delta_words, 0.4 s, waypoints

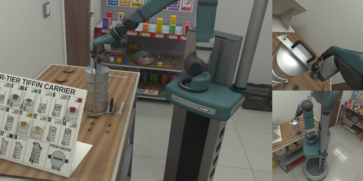R -143 477 1270, -11 98 14, -99 -13 10, 19, tips 15 23 124, 15 71 125, 6 43 74. Base. Camera 1620, 3 45 90, 100 -6 0

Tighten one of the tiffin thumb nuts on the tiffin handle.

R up 4 tipnear 1 tipright 7 open 1t500500500i501499500m501500500
